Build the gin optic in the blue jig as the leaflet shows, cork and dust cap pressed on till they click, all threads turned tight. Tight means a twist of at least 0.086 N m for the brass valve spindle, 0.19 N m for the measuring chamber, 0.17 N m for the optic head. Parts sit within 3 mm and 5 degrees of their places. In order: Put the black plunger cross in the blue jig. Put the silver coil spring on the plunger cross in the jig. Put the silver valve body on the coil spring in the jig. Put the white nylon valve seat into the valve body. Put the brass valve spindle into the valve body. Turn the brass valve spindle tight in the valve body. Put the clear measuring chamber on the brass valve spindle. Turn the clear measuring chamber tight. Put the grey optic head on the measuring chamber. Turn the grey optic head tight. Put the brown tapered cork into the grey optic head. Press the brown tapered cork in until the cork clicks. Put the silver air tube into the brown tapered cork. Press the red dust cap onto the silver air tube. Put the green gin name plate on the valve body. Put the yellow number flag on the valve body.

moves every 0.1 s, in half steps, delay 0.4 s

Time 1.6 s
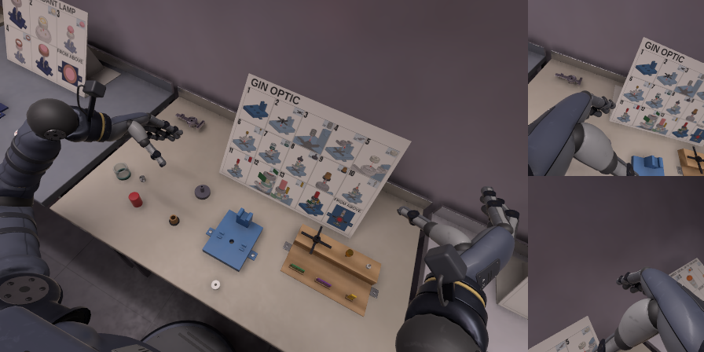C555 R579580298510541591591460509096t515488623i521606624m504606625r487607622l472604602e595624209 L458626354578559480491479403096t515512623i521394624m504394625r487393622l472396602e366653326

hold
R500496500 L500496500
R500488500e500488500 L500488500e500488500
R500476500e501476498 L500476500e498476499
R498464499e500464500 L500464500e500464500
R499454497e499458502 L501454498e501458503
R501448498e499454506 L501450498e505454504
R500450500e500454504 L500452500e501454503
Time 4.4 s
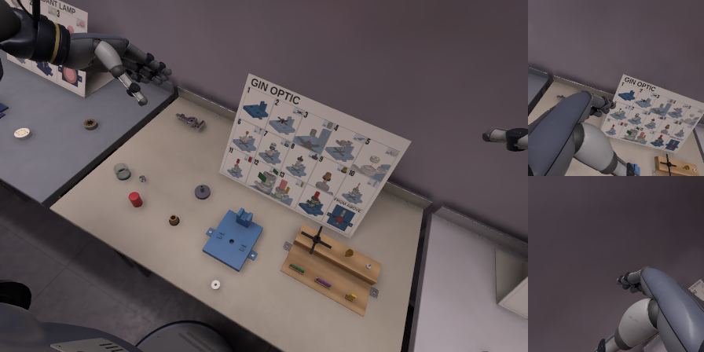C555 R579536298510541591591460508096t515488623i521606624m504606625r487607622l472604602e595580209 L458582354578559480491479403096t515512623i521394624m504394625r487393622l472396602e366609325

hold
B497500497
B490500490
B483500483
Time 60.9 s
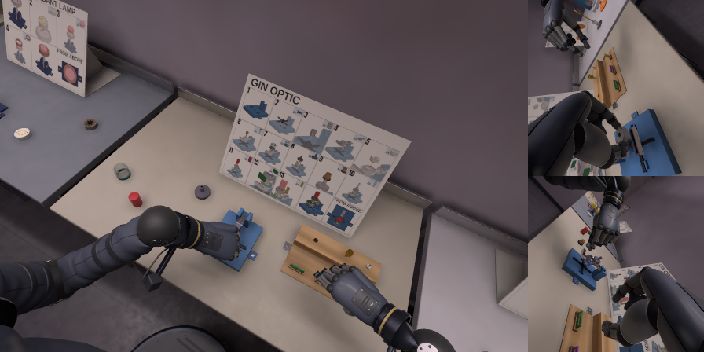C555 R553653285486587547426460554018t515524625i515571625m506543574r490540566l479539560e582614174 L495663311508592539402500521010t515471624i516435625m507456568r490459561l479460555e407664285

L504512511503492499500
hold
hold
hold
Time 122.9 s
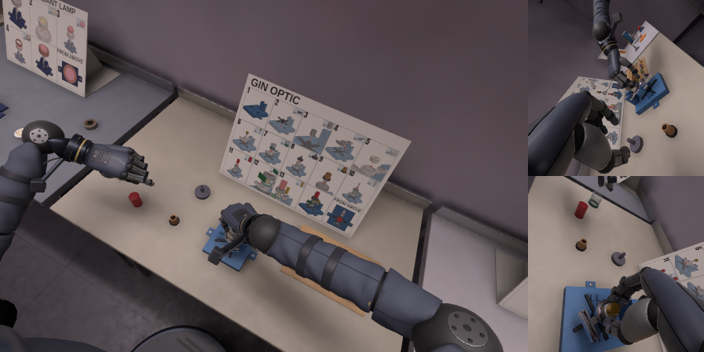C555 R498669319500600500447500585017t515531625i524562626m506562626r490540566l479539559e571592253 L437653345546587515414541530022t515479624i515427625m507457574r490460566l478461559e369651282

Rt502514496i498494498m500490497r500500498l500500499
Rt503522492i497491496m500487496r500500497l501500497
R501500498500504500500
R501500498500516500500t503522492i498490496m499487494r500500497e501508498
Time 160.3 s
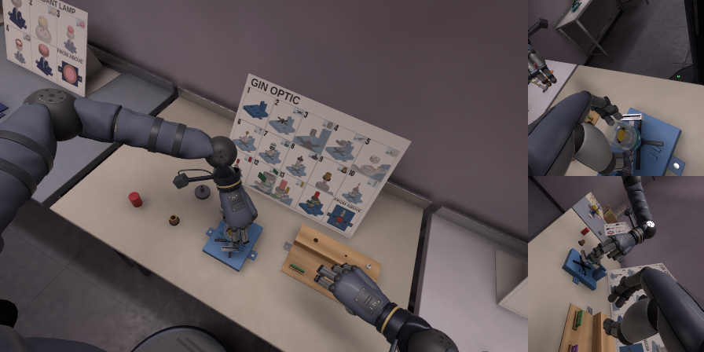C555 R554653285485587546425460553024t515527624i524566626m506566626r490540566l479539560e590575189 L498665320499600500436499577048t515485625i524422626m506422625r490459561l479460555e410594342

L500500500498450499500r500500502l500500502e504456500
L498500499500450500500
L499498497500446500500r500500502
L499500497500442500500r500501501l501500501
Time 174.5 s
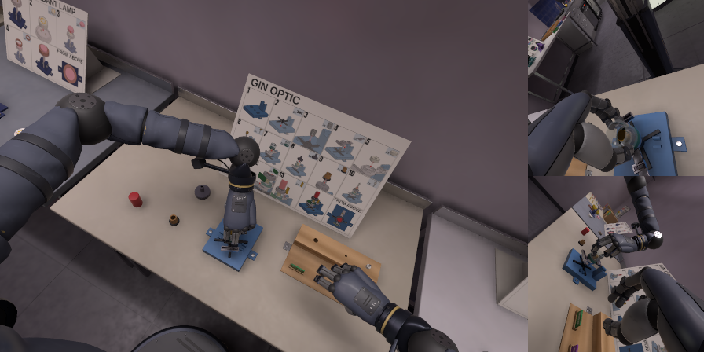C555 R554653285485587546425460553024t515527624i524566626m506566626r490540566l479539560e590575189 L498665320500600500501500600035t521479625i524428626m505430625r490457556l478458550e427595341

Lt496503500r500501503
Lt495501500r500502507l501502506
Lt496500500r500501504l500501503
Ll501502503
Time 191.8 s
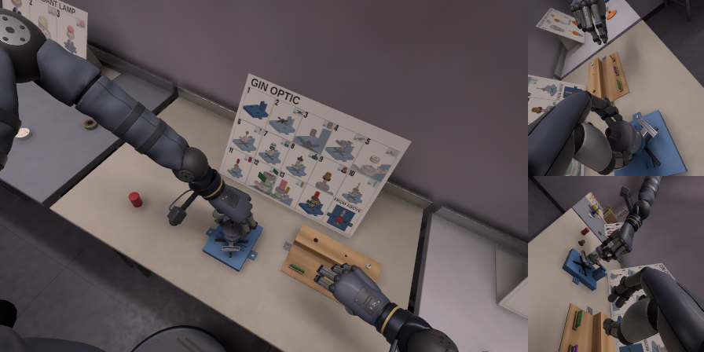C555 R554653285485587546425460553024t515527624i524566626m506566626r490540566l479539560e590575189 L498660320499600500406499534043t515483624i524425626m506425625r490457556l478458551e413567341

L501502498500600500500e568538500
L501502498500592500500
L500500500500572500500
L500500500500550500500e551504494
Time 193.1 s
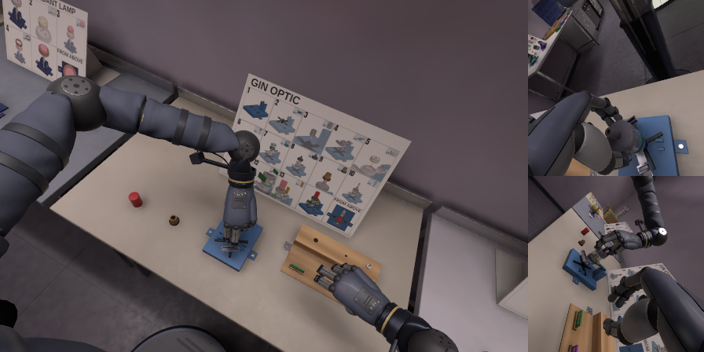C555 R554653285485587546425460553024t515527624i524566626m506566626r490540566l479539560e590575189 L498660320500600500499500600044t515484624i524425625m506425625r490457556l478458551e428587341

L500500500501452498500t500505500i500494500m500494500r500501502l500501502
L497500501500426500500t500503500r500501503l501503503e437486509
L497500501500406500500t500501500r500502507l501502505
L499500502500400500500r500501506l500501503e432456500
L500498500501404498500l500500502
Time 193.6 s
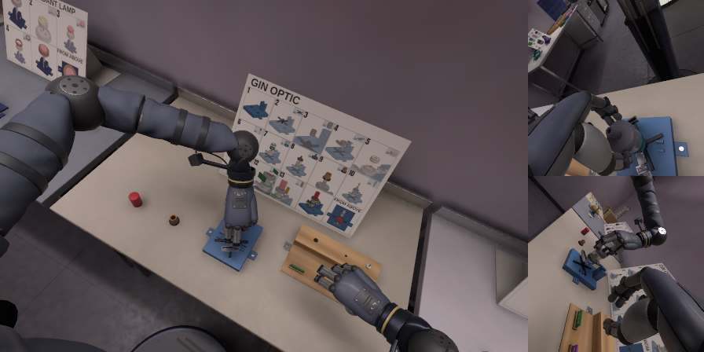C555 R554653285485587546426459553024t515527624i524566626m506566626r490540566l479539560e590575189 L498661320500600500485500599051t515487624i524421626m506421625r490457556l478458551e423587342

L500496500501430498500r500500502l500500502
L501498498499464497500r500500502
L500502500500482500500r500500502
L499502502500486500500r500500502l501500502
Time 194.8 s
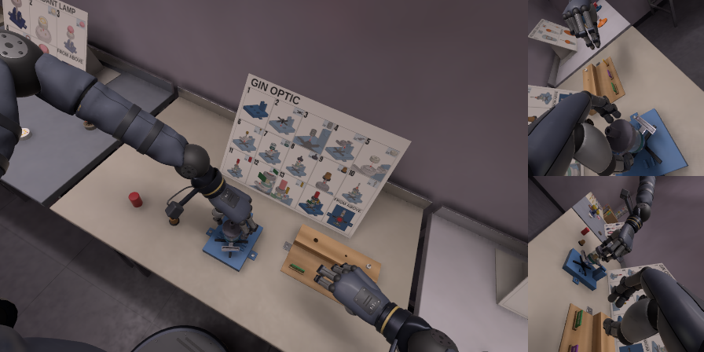C555 R554653285485587546425460553024t515527624i524566626m506566626r490540566l479539560e590575189 L498661320500600500407500536056t515489624i523417626m506418625r490460566l479461559e413566340

L498500499500486500500e531462485
L496500498499488502500
L499500497499486502500e497500501
L501500498500474500500e449556521
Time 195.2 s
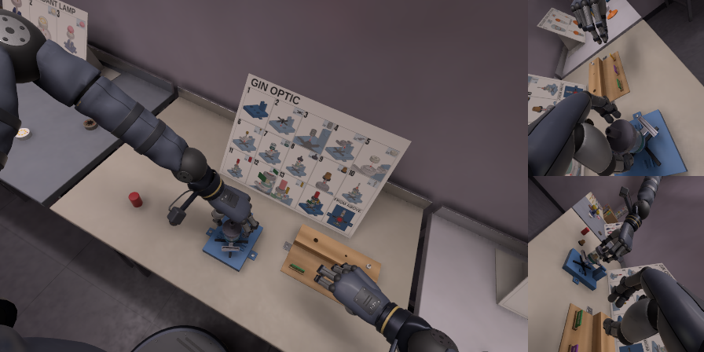C555 R554653285485587546426460553024t515527624i524566626m506566626r490540566l479539560e590575189 L498661320500600500403500526056t515489624i523417626m506418625r490460566l478461560e418558338

L500500500500458500500
L498500505501448498500
L498498505501446498500
L499498502502432501500e492558507
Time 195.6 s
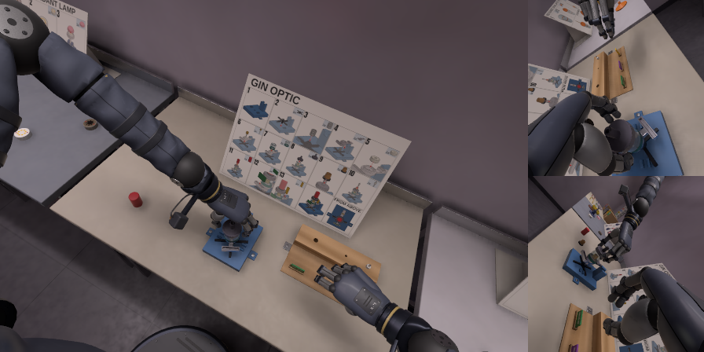C555 R554653285485587546426459553024t515527624i524566626m506566626r490540566l479539560e590575189 L498661320499600500401499516056t515489624i523417626m506418625r490460566l478461560e417560339

L503500499502410501500e528554506
L503500497500396500500
L501500498500394500500e585538501
L500500500502394501500
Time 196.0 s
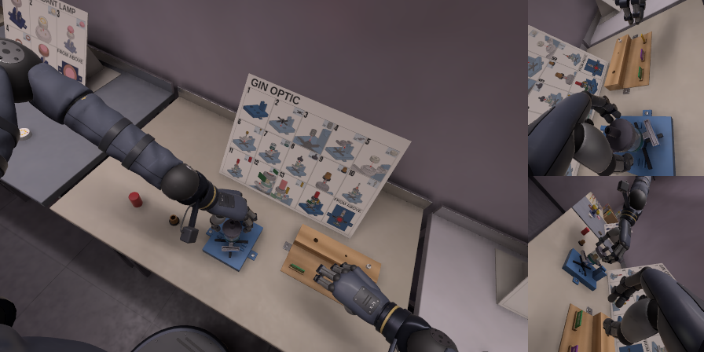C555 R553653285486587546425460553024t515527624i524566626m506566626r490540566l479539560e590575189 L497661320500600499403499477056t515489624i523417626m506418625r490460566l478461560e407577342

L501502498502394501500e604524488
L500502496501404503500
L502500496501422503500e568520485
L500502496501450503500
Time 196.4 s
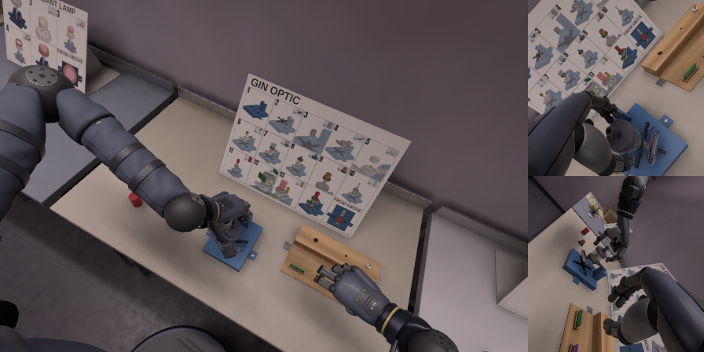C555 R554653285485587546425460553024t515527624i524566626m506566626r490540566l479539560e590575189 L498660320500600499444500417056t515489624i523417626m506418625r490460566l478461560e422587342

hold
L498500499499496502500
hold
L500500500t500498500i500501500m500502500
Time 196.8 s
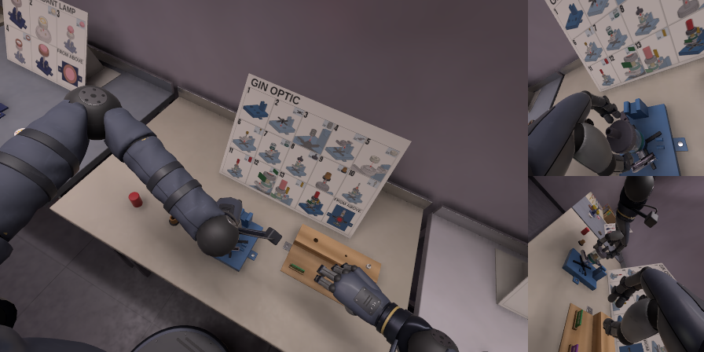C555 R554653285485587546426459553024t515527624i524566626m506566626r490540566l479539560e590575189 L498660320501600500506500400056t515489624i523417626m506418625r490460566l478461560e437591339

Lt500495500i500505500m500505500
hold
Lt500495500i500505500m500505500
L498500499500502500500t500496500i500505500m500505500
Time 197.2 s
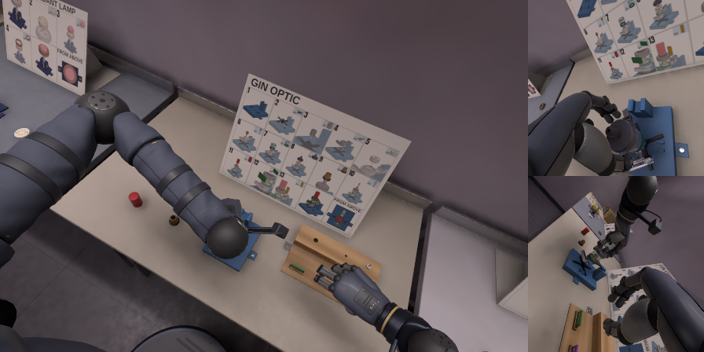C555 R554653285485587546425460553024t515527624i524566626m506566626r490540566l479539560e590575189 L498660320500600500510500401056t515489624i523417626m506418625r490460566l478461560e437591339

Lt500496500i500505500m500505500
L500500500500502500500t500499500i500501500m500501500
L500500500500506500500t500493499i500502499m500502499r500500499l500500499
L500500500500512500500t501487498i500505499m500504499r500500497l501500497
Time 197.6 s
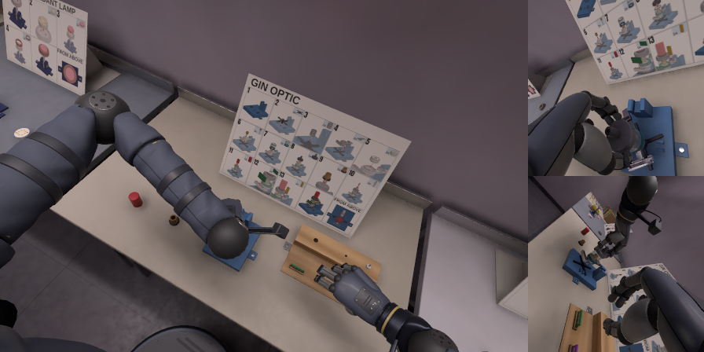C555 R554653285485587546426460553024t515527624i524566626m506566626r490540566l479539560e590575189 L498661320500600500510500401046t515484624i523423626m506423625r490460566l478461560e437591339

L500500500500532500500t501485497i499507498m500506498
L500500500500558500500i499507499r500500497l501499497
L497500501500578500500t500486498i499509499m500508498r500500497l501499497e439466514
L497500501498590499500
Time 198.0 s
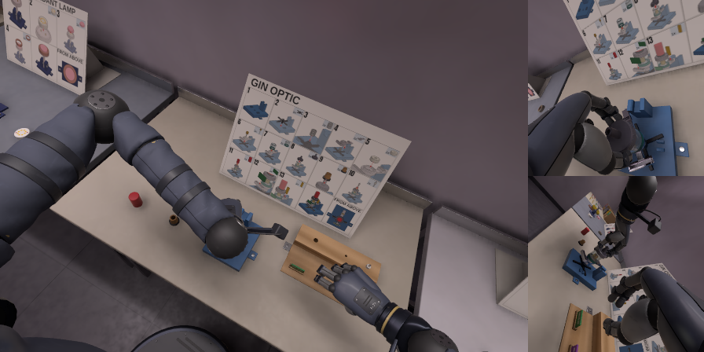C555 R554653285485587546426459553024t515527624i524566626m506566626r490540566l479539560e590575189 L498661320500600500506500400044t515483624i524424625m506424625r490460565l478461559e436591339

L500500500498594499500r500500497l500500498e414468510
L498500499498596499500
L498500499498596499500t500485498i500507499r500499497l500500498e423460501
L498502499498596499500
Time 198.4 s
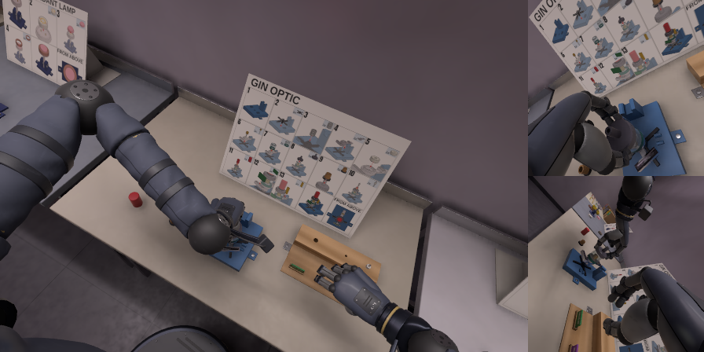C555 R554653285485587546426459553024t515527624i524566626m506566626r490540566l479539560e590575189 L498661320499600500462500408043t515483624i523425625m506425625r490460561l479460555e424585342

L498502499498592499500e473444492
L498502499498584499500i499508499r500499498l500499499e512420488
L499502497498570499500
L500502500498546499500
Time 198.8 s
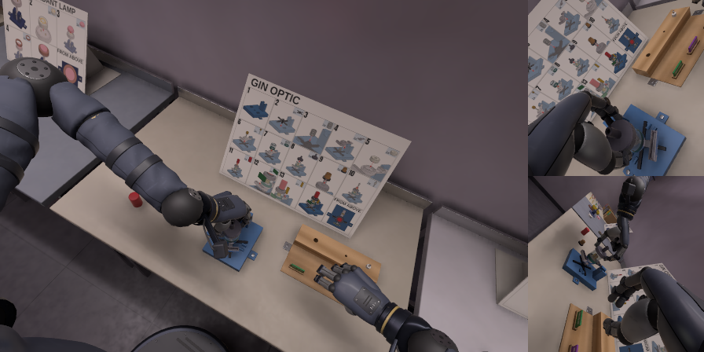C555 R554653285485587546426460553024t515527624i524566626m506566626r490540566l479539560e590574189 L498661320499600500411499455043t515483624i524425625m506425625r490459559l479460553e410577342

L499500502500524500500r499499499l500499499
L498500504499514502500e530470487
L499500502499512502500e508496497
L500502500500514500500
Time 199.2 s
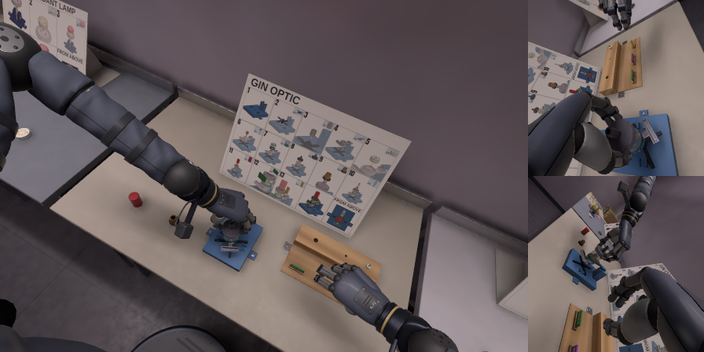C555 R554653285485587546425460553024t515527624i524566626m506566626r490540566l479539560e590575189 L498661320500600500401500510042t514482625i524425626m506425625r490458557l478459552e417559339

L500502500501516498500
L497500501500514500500
L497500501500514500500t502485497m500506499r500499500
L500500500500514500500e474548510
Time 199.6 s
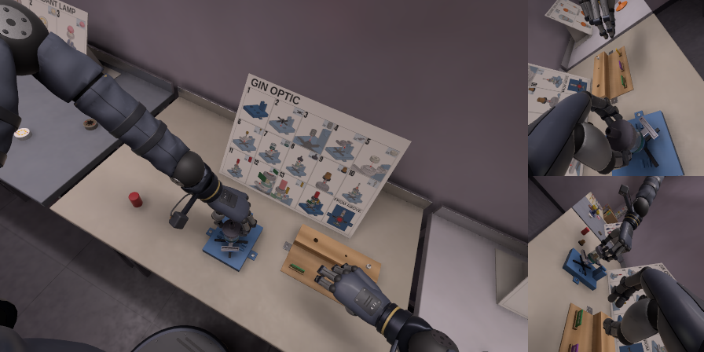C555 R554653285485587546426459553024t515527624i524566626m506566626r490540566l479539560e590575189 L498661320499600500402499521043t515483625i524425626m506425625r490458556l478458551e418558338

L500502500500514500500
L499500502500514500500
L500500500500516500500e482536505
L500500500500516500500
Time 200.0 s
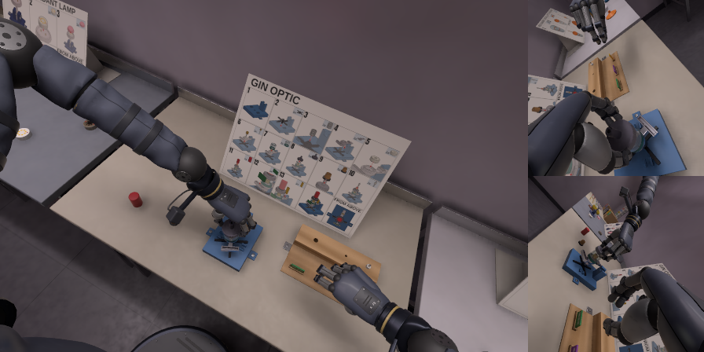C555 R554653285485587546425460553024t515527624i524566626m506566626r490540566l479539560e590575189 L498661320500600500405500532042t515482625i524425626m506425625r490457556l478458551e411568341

L500500500500534500500e485560504
L499502502500562500500
L497502501500582500500t499485497
L500502500500592500500
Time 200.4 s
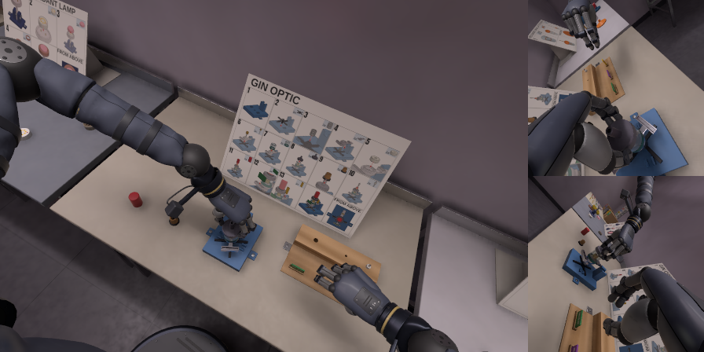C555 R554653285485587546426459553024t515527624i524566626m506566626r490540566l479539560e590575189 L498661320500600500409500542042t516482624i524425626m506425625r490457556l478458551e408576342

L500502500499592502500e571524499
L502502501499588502500
L502500501502574501500
L500500500502554501500e549502493
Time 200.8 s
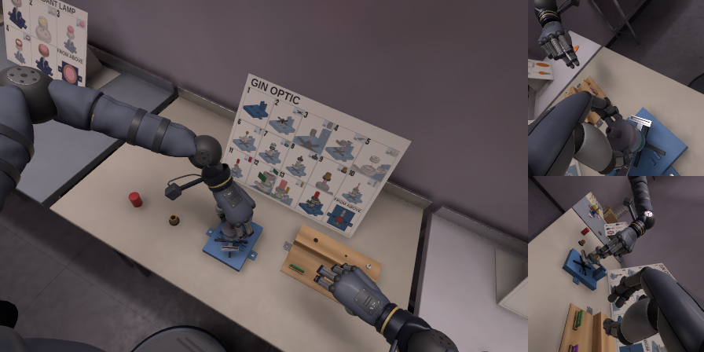C555 R554653285485587546426460553024t515527624i524566626m506566626r490540566l479539560e590575189 L498661320500600500438500579042t516482624i524424626m506425625r490457556l478458551e412589343

L499500502502532501500
L499500502500514500500
hold
hold
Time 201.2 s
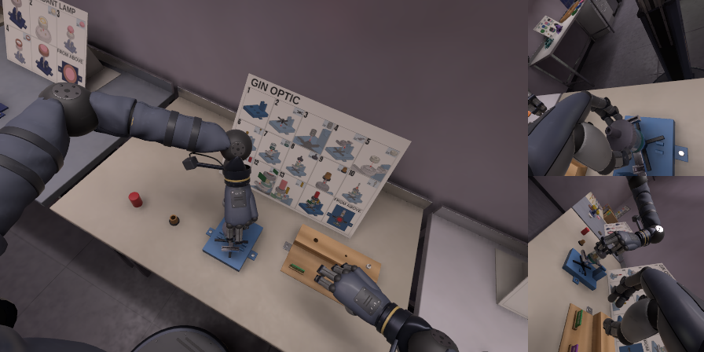C555 R554653285485587546426459553024t515527624i524566626m506566626r490540566l479539560e590575189 L498661320500600500492500600042t515482624i524424626m506425625r490457556l478458551e426591341

Lt500489499i499507499m500506499
L500500500502498501500t500496500i500503500m500502500
Lt500501500i500499500m500499500
L500500500500492500500t500502500i500498500m500498500
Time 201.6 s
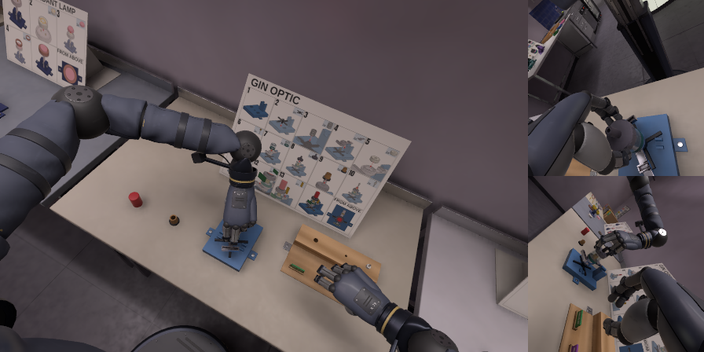C555 R554653285485587546425460553024t515527624i524566626m506566626r490540566l479539560e590575189 L498661320500600499502501600042t515482624i524424626m506425625r490457556l478458551e428591341

L499500502500474500500t500503500i500497500m500497500
L499500502500452500500t500504500i500496500m500496500e460494506
L498500499500426500500t500504500i500495500m500495500r500500503l500501501
L498500499500406500500r500502506l501502505e419480505
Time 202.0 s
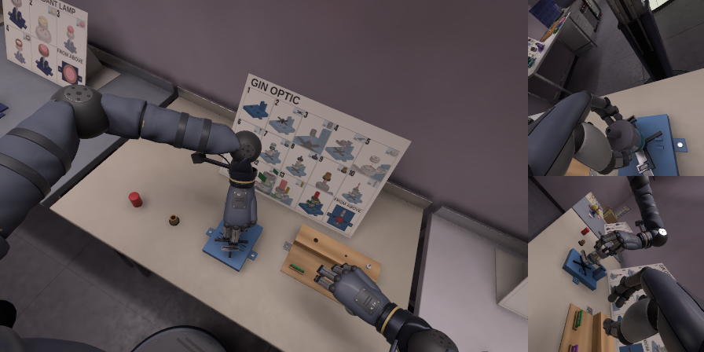C555 R554653285485587546426459553024t515527624i524566626m506566626r490540566l479539560e590575189 L498661320500600500500500600046t515484624i524423626m506423625r490457556l478458551e427591341

L496500498500402500500r500501504l500501504
L498498499501406498500r500502506l501502504e440456497
L501500498501422498500r500502503l501501504e469442497
L501498498501442498500r500502503l501501504
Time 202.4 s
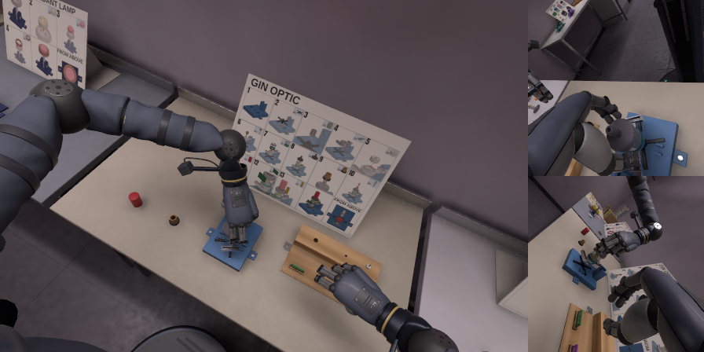C555 R554653285485587546426459553024t515527624i524566626m506566626r490540566l479539560e590575189 L498661320499600500451499587055t515488624i524418626m506418625r490457559l478459552e415589343

L501500498500452500500r500500502
L500500500500456500500r500500502
L498500499500458500500e511460496
L497498497500456500500
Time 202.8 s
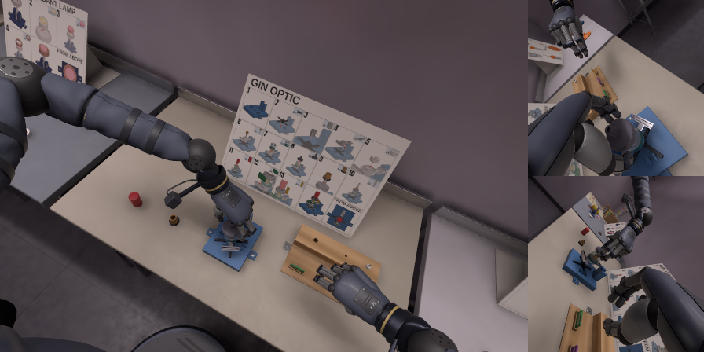C555 R554653285485587546426460553024t515527624i524566626m506566626r490540566l479539560e590575189 L498661320500600500411499546056t515489624i524417626m506418625r490460564l479461558e407578342

L499500497498454499500
L500502500500452500500
L501500503500450500500
L501498503500446500500
